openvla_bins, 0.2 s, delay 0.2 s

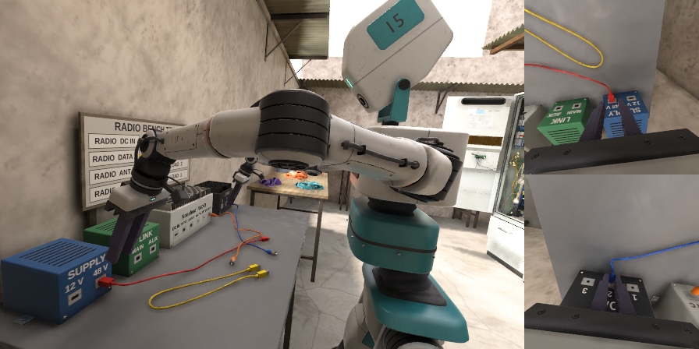R -162 142 1334, -44 87 22, -24 12 -96, 13. L -310 170 569, -44 87 23, -25 13 -96, 31. Base. Camera 397, 8 -99 -14

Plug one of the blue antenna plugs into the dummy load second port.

128 128 128 128 128 128 0 128 128 128 128 128 128 61 128 128 128
